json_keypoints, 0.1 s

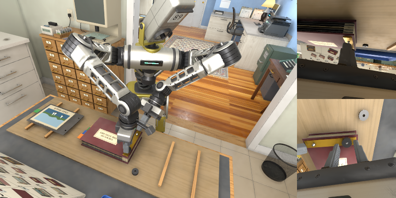R 494 -104 84, 0 0 -100, 96 -26 0, 35. L 394 -56 81, 52 -49 -70, 69 73 0, 0. Base. Camera 912 -96 626, -80 10 -59, 6 99 9
{"right": {"points": [493.8, -103.9, 204.4, 467.3, -97.1, 84.4, 520.0, -111.5, 84.4]}, "left": {"points": [331.5, 2.8, 164.7, 400.6, -49.0, 80.8, 386.9, -63.5, 80.8]}, "base": [0.0, 0.0, 0.000]}

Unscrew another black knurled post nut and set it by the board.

{"right": {"points": [494.8, -103.6, 192.4, 468.7, -95.5, 72.4, 520.7, -112.6, 72.4]}, "left": {"points": [331.5, 2.9, 156.0, 400.5, -48.9, 72.1, 386.8, -63.4, 72.1]}}
